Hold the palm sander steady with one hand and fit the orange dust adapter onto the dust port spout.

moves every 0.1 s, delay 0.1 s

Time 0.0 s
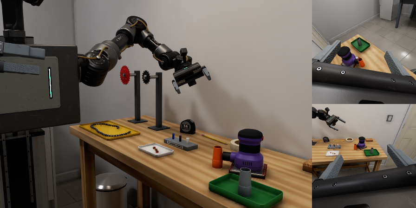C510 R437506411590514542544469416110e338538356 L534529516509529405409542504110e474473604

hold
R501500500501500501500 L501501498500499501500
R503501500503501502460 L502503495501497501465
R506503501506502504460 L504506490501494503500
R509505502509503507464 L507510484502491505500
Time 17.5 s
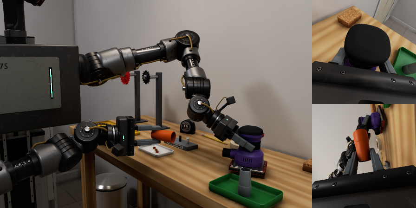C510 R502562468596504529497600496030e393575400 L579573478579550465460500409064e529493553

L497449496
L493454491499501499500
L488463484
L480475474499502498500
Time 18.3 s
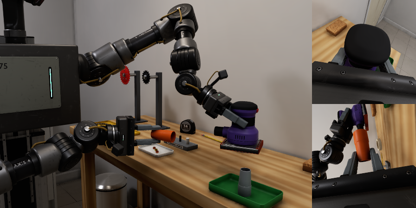C510 R503562468596504529497600496030e393575401 L566552461578549461455500411064e524470535

R511499493 L465497456499504499500e498504444
R515499491500499500500 L468498460499504499500e498508452
R517499489 L473498465500504500500e496509460
R515499489 L480498475e499510473
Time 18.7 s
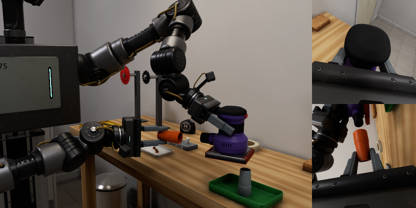C510 R508562464595504530497600496030e395573400 L553552443576549457450500413064e523470511

R512499492 L487497485e501510485
R508499495 L493496494499501499500e501506494
R505499497 Le500502499
R502498499
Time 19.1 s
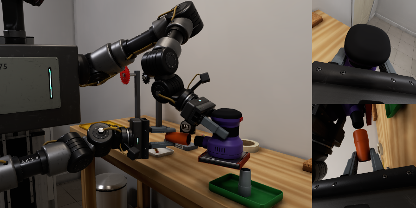C510 R513562461595504530497600496030e398570400 L549552437575549455449500414064e523473503

hold
hold
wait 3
R497499500 L498496501
hold
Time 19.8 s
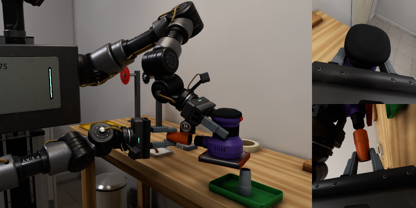C510 R514561461595504530497600496030e398570400 L549552437575549455448500414064e523474503

hold
hold
R501499500
R503499499
R505498498
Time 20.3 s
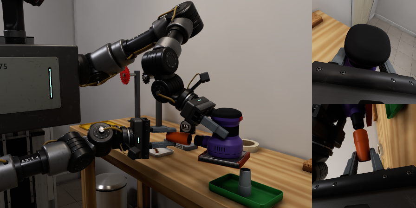C510 R514562460595504530497600496030e398570399 L549552437575549455448500414064e523473503

R507498496
R509499495500501500500
R509500495
R509499495
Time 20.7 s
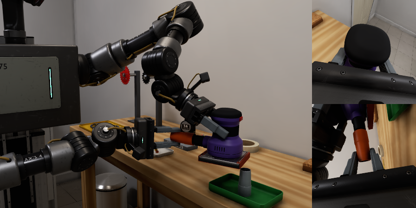C510 R517561459595504530497600496030e400568400 L549552437575549455448500414064e523473503

R508499494
R507499495502500499500
R507498495503500498500
R507498495504500497500
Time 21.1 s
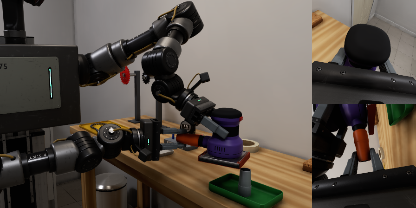C510 R521561456596504529497600497030e402567401 L549552437575549455448500414064e523473503

R507498495506500496500
R507499495507501496500
R506498494506501496500
R506497494507501496500
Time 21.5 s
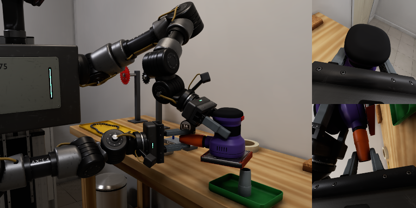C510 R524562456595497530502600504030e402569404 L550552437576547455448501414064e523474503

R505497494508502496500
R505497495507502497500
R505497495505502498500
hold
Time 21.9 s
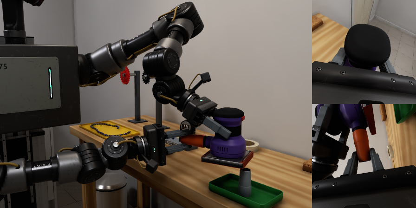C510 R524561455595490531507599511030e401572406 L550552437576547455448501414064e523474503

hold
R502497495
R500497497501503501500
R496498500499502502500
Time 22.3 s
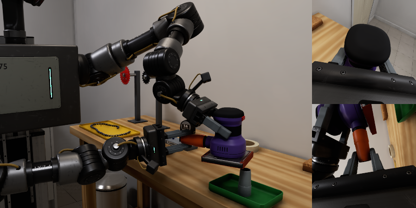C510 R524561455595489531508599513029e401572407 L550552437576547455448501414064e523474503

R493498502498502502500e498497494
R492498503498501501500
R493498504498501501500
R495499503498500500500
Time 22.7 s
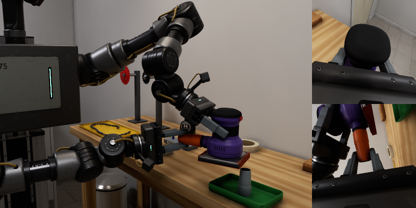C510 R522561456595492529505599511029e400572405 L549552437574549455449499414064e523473504

hold
hold
hold
R499499501
